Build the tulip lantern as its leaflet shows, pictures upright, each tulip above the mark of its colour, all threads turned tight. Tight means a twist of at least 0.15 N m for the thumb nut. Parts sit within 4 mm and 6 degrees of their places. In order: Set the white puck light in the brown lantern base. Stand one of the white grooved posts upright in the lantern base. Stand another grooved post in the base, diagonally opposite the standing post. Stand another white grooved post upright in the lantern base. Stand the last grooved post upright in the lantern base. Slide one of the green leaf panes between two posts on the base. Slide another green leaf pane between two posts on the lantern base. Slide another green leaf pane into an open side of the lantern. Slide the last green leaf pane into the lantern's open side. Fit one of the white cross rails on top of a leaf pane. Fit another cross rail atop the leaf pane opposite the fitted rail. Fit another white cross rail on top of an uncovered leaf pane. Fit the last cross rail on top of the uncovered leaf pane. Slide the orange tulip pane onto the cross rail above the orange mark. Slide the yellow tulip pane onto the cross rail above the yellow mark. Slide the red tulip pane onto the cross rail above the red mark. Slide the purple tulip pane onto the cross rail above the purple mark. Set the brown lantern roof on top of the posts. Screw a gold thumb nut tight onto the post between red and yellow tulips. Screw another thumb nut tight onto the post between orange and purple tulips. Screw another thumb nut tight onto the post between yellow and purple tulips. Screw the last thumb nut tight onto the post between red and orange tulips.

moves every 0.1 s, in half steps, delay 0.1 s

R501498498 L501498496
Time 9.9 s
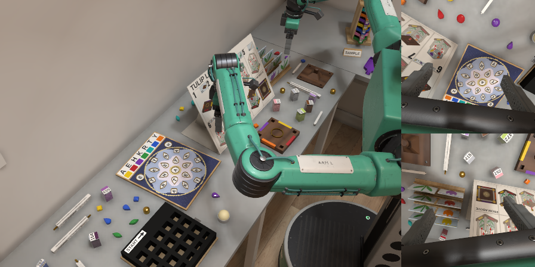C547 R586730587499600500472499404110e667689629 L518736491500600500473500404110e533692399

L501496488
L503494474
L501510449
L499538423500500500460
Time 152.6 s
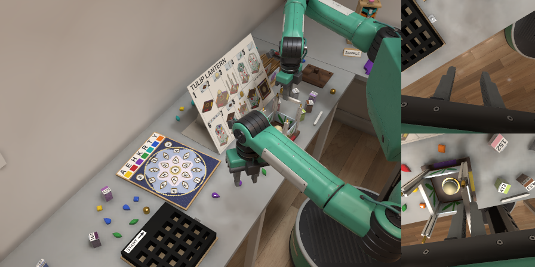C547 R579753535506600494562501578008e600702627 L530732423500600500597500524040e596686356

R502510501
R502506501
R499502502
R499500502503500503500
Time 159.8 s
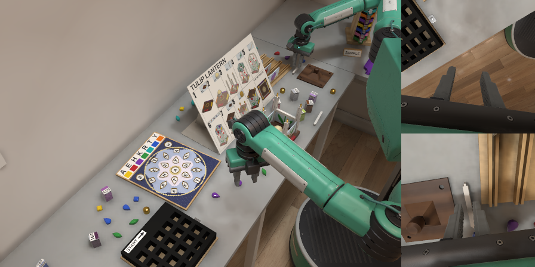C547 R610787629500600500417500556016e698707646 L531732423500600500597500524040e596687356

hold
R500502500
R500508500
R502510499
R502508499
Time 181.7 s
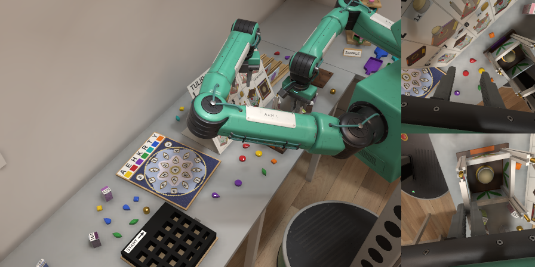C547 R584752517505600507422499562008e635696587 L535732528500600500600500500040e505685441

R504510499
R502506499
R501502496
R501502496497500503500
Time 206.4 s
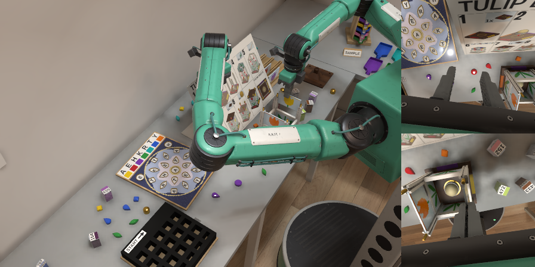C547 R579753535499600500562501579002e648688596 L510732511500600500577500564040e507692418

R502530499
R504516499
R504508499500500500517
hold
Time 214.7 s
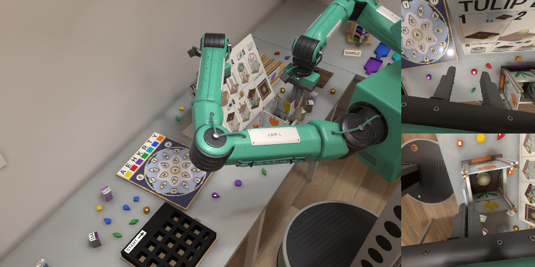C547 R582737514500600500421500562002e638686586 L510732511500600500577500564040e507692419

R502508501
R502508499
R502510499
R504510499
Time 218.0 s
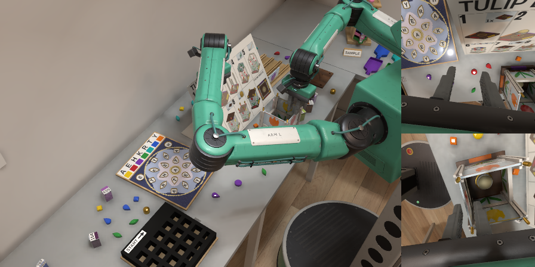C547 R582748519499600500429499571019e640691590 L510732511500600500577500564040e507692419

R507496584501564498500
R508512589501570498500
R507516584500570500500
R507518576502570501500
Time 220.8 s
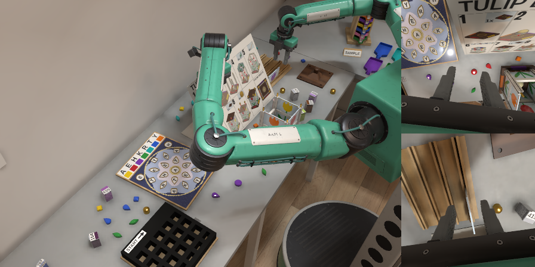C547 R588770616500600500577500436040e679700612 L510732511500600500577500564040e507692418

R489504487
R476512475500498500500
R476530475
R482542481
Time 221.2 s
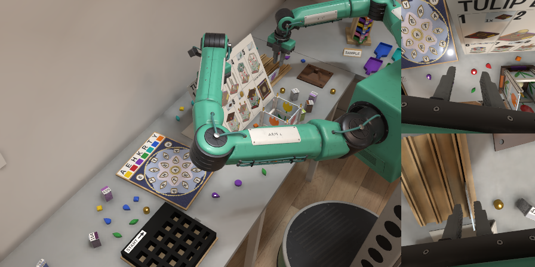C547 R583773612501600500578500437019e674702610 L510732511500600500577500564040e507692418

R492538490
R499528496
R502514499
R502506499
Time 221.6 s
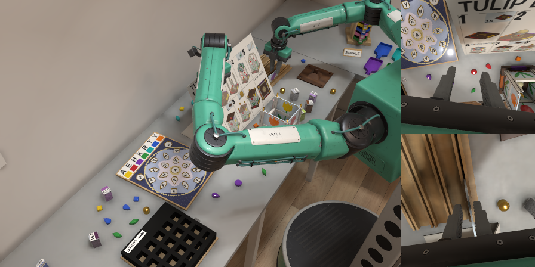C547 R582780611500600500578500437019e672706610 L510732511500600500577500564040e507692418

hold
hold
R502498501500500500481
hold
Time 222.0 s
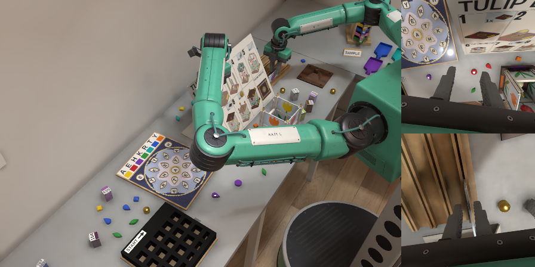C547 R582780611500600500578500437009e672706610 L510732511500600500577500564040e507692418

hold
hold
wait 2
R504482499
R502460499500496500500
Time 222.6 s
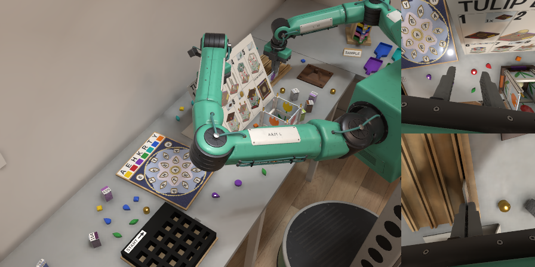C547 R582779611501600500578500437002e672705610 L510732511500600500577500564040e507692418

R502430494500478500500
R500410485500460500500
R495408470500446500500e496452493
R493418457500436500500
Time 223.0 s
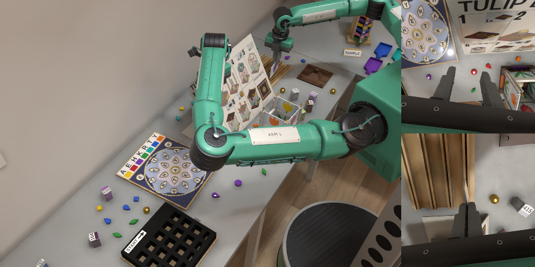C547 R581764608500600500589500455002e673699610 L510732511500600500577500564040e507692418

R490432450500432500500
R489444446498430499500
R490452444498430499500
R490458444498430499500
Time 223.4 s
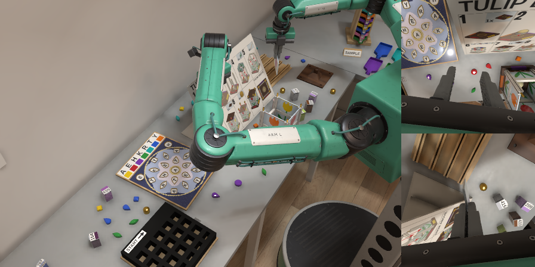C547 R578749596500600500599500512002e669691607 L510732511500600500577500564040e507692418

R490464442499432502500
R490466442499432502500
R489468441500430500500
R489472441498430499500
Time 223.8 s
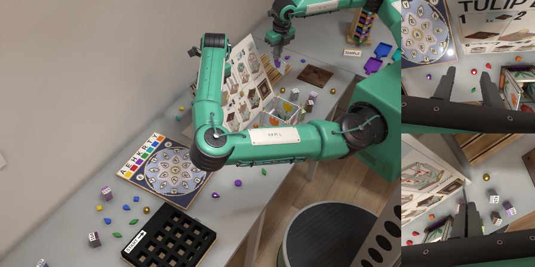C547 R575742583500600500579500561002e665688605 L510732511500600500577500564040e507692418

R489476439498432499500
R489476439500432500500
R489478439500430500500
R490480437498430501500
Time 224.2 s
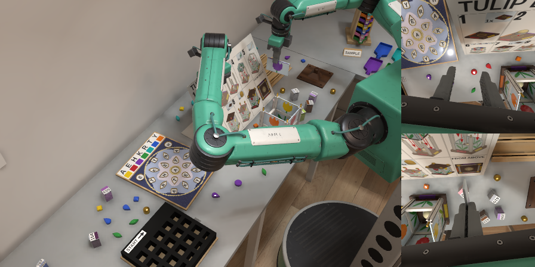C547 R572737571500600501544499590002e660687602 L510732511500600500577500564040e507692418

R488482435498430501500
R489484433500430500500e461494475
R487486430500432500500e460494473
R486488428500432500500
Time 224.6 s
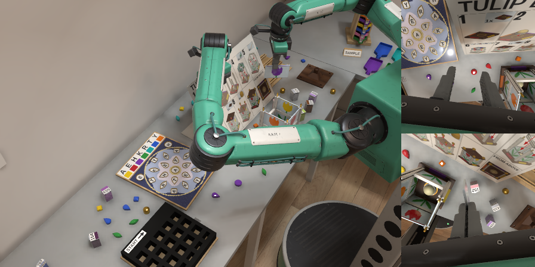C547 R568734555500600500486500599002e650686596 L510732511500600500577500564040e507692418

R487490424498430499500
R485494422498430501500
R484504419498434501500
R485512424500440500500
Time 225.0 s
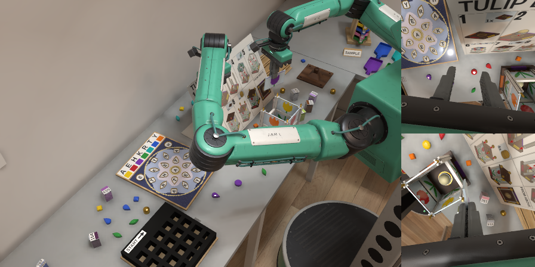C547 R564733538500600500438500579002e640687589 L510732511500600500577500564040e507692419

R490518444500456500500
R496518466499474502500
R502512486499488502500
hold
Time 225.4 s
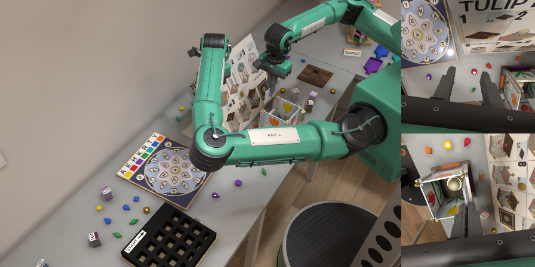C547 R562737530500600500422500562002e635689585 L510732511500600500577500564040e507692419

hold
R502498501500500500500
hold
R504498499
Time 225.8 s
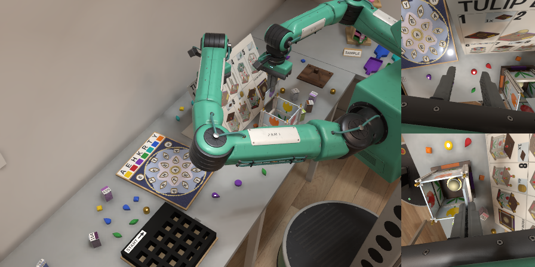C547 R562737530500600500421500562002e635690585 L510732511500600500577500564040e507692419

R506502500
R506506502
R504508501
R504508501
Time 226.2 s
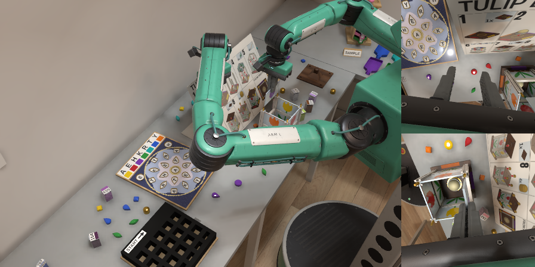C547 R562738530500600500422500562002e635690586 L510732511500600500577500564040e507692419

R502508499
R502508499
R502510499
R504510501
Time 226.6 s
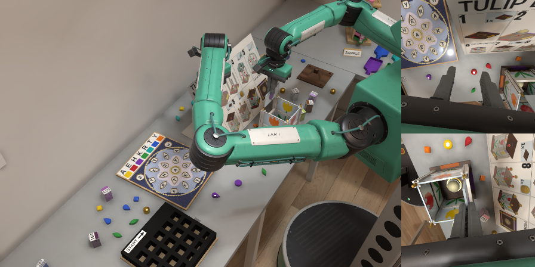C547 R562741530500600500422500562002e635692586 L510732511500600500577500564040e507692419

R504508501
R502508499
R502510499
R502510499
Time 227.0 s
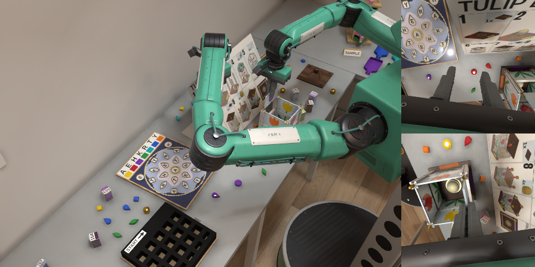C547 R562743530500600500422500562002e635693586 L510732511500600500577500564040e507692419

hold
R504500499
hold
hold
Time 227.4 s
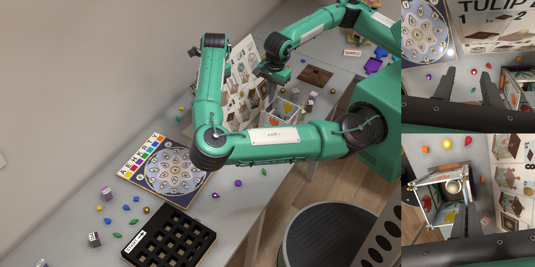C547 R562744530500600500422500562002e635693586 L510732511500600500577500564040e507692419

R502510501
R502524501
R502542499
R502552499
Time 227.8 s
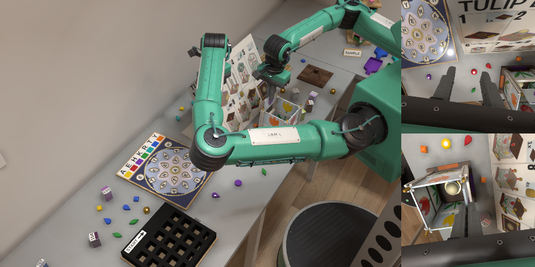C547 R562748530500600500422500562002e635695586 L510732511500600500577500564040e507692419

R504546499
R504530499
R504516499
R502506499500500500517
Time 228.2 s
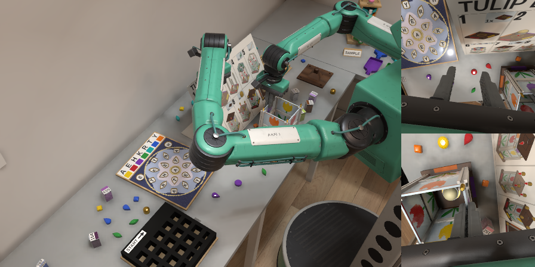C547 R562758530500600500422500562002e635700587 L510732511500600500577500564040e507692419

R502500501
hold
hold
hold
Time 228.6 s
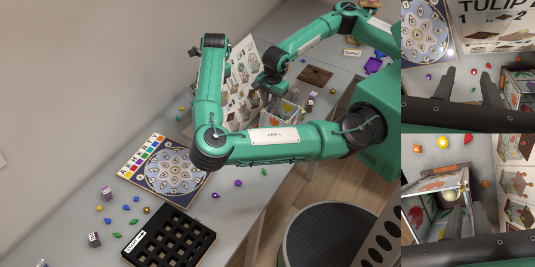C547 R562758530500600500422500562019e635701587 L510732511500600500577500564040e507692419

hold
R502482499
R504464501
R513450514
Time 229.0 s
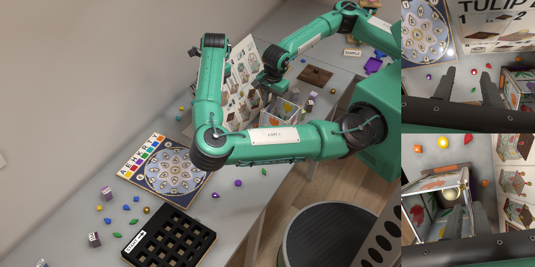C547 R562754530500600500422500562019e635699587 L510732511500600500577500564040e507692419

R527444530
R544464553500498500500
R558492569
R561508576
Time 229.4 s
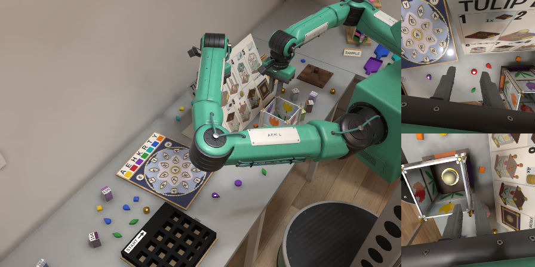C547 R571747541500600500421500561019e645695595 L510732511500600500577500564040e507692419

R561514576500498500500
R566522581
R572526589500498500500
R575528594500498500500
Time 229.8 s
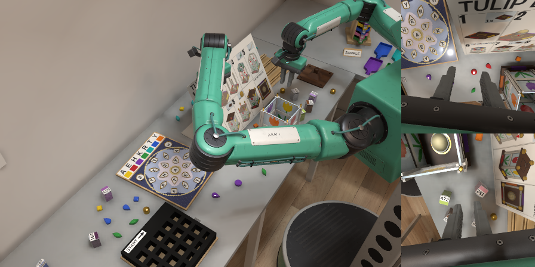C547 R585752559499600500420500560019e664699606 L510732511500600500577500564040e507692418

R577528594501498498516
R577530593501498498500
R575530592500498500500e601514524
R577530594
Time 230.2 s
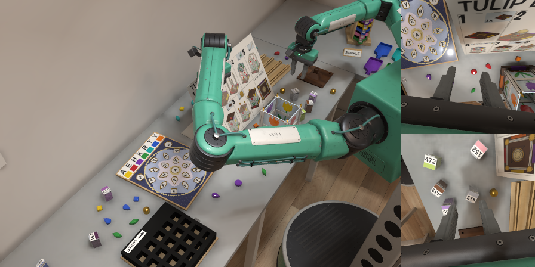C547 R601759579500600500419500559035e687703614 L510732511500600500577500564040e507692418

R575526594
R577526594
R575524594
R571520591
